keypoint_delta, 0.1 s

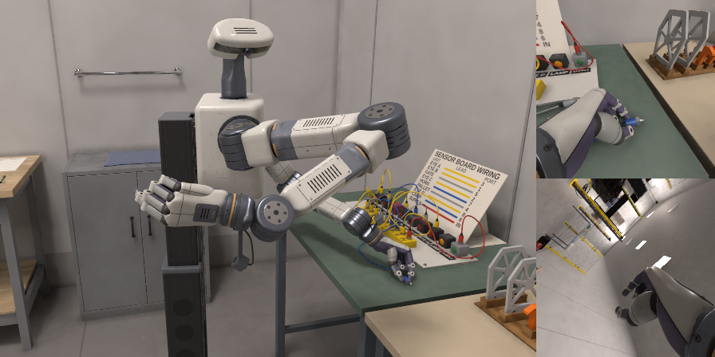R -209 257 774, -80 -25 55, -55 -8 -83, 12, tips 15 28 125, 15 66 125, 6 44 74, -10 40 66, -22 39 59. L 424 697 1268, 18 79 -59, -96 0 -29, 2, tips 17 -34 124, 17 -58 125, 6 -44 68, -10 -40 61, -21 -40 55. Base. Camera 710, 0 29 96, 100 0 0

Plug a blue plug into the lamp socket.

R500500500503500504498500496t500500500i500500500m500500500r500500500l500500500 L500486501504500502496500500t500485495i501514494m500500497r500500498l500500499 B500500500
